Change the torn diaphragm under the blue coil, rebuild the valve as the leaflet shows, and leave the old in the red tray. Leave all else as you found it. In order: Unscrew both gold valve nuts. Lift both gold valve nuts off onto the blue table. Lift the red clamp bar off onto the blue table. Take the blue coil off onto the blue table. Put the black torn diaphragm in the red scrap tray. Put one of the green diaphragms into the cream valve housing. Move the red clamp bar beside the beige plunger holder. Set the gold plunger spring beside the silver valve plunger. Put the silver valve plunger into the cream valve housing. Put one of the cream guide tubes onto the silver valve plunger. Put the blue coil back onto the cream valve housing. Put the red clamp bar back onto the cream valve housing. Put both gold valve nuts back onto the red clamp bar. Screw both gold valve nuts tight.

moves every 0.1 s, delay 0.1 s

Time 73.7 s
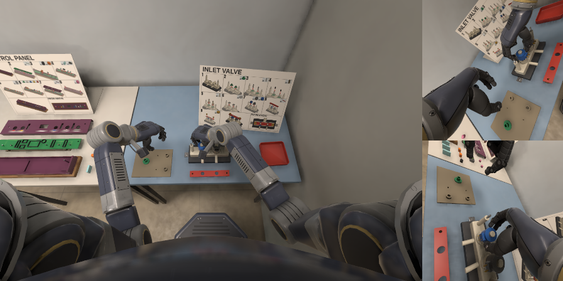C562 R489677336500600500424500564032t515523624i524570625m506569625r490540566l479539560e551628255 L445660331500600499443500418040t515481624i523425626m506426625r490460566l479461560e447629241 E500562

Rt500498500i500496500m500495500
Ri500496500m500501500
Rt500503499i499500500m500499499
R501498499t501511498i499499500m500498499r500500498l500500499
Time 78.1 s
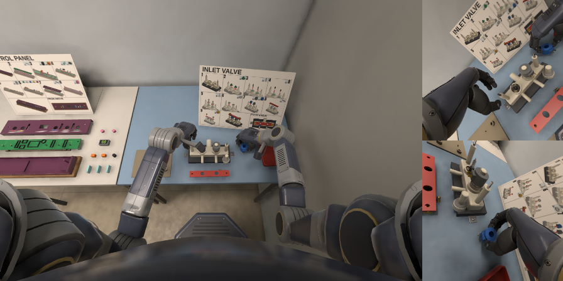C562 R539694345500600501424499565027t515524624i523567625m506566625r490543555l478542551e554628255 L468665333500600500470500405029t515475624i523432626m506431625r490460566l479461560e441629234 E500562

R500507503t500510498i500495499m500495498 L446500492t500493498i500504499m500503499r500500498l500499498
R501505500t500503500i500498500m500498500 L446500492t500498500i500501500m500501500r500500499l500499500
R501502499t500499500i500501500m500501500 L447500492t499500500i500499500r500500501
Rt500498500i500502500m500502500 L447501492m500500501r500500501l500500501
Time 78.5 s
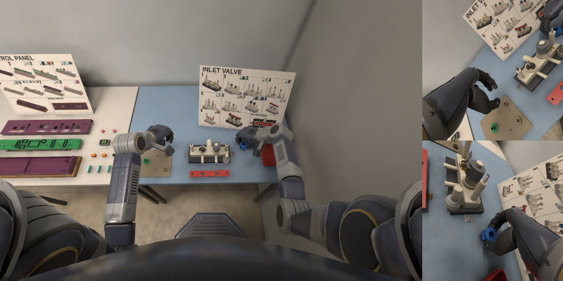C562 R539696346500600501424499565029t515523624i524568625m506567625r490543555l478542551e554628257 L445665331500600500470500405024t515472624i523434625m506432625r490460565l479460559e442628231 E500562

R500500499t500497500i500504500m500504500 L448504492t500502500
Rt500496500i500504500m500504500 L453515493
R500498499t500493500i500507500m500509500r500498504l501498503 L462528494500499501500
R500487499t500495500i500506500l501497504 L476541496
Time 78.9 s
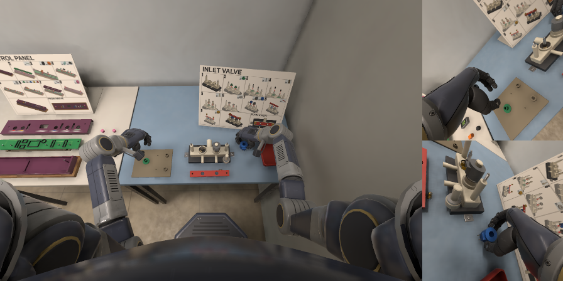C562 R539696346500600501424499565036t515520624i524572625m506571625r490543556l478542551e554628257 L426670328501600500470500405026t515474624i523433626m506432625r490460566l479460560e446629235 E500562

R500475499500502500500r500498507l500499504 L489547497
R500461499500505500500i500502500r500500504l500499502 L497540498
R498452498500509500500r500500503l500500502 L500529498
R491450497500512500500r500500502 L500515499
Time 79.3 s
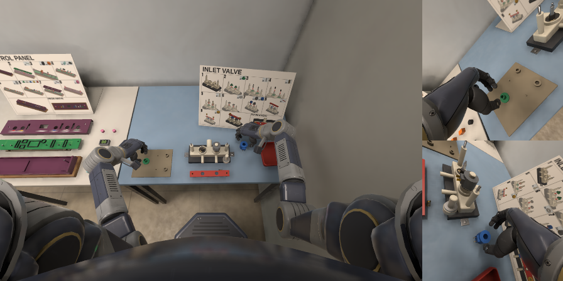C562 R539683346500600502428499569046t514516624i524577625m506577625r490541562l478540555e553628253 L421688328500600500471500404026t515474624i523432626m506432625r490460566l479460560e447629236 E500562

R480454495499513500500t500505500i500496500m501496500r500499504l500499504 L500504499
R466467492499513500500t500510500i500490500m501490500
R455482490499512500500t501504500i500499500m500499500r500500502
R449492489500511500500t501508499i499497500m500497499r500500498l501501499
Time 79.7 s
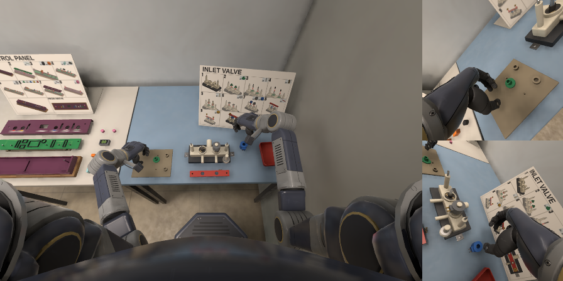C562 R528666344500600501442499582035t515521624i524571625m507571625r490540566l478539559e551629248 L421690328500600500471500404026t515474624i523432626m506432625r490460566l479460560e447629237 E500562

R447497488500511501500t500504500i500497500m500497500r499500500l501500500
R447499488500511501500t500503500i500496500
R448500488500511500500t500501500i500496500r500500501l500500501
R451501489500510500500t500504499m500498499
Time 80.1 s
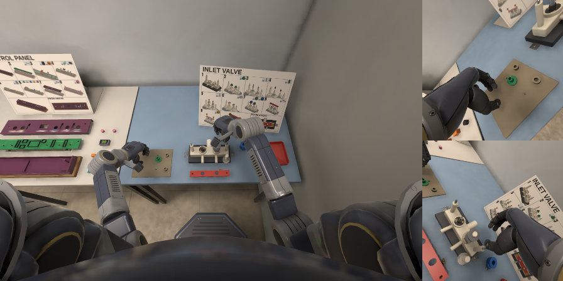C562 R505665340501600501457500590028t515526624i524569625m507568625r490540566l479539559e551629249 L421690328500600500471500404026t515474624i523432626m506432625r490460566l479460560e447629237 E500562

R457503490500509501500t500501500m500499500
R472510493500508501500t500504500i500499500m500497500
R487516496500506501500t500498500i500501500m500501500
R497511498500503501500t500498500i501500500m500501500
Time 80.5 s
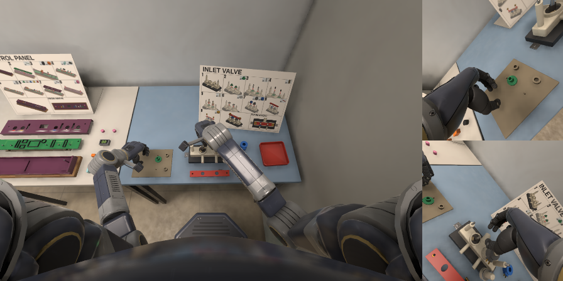C562 R489668337500600500469500595023t515529624i523567625m507566625r490540566l479539559e549628253 L422690328500600500471500404026t515474624i523432626m506432625r490460566l479460560e447629237 E500562

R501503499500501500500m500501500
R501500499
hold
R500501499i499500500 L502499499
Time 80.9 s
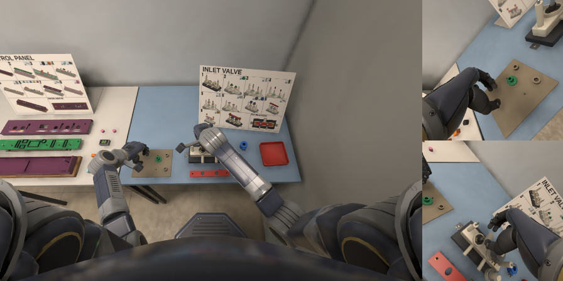C562 R488670337500600500470500595026t515526624i524567625m507567625r490540566l479539559e549628253 L421690328500600500471500404026t515474624i523432626m506432625r490460566l479460560e447629237 E500562

R501508499 L507498500
R502516499500501500500 L515497502
R502522498 L526498504e491499489
R502524498 L533499504500500499500
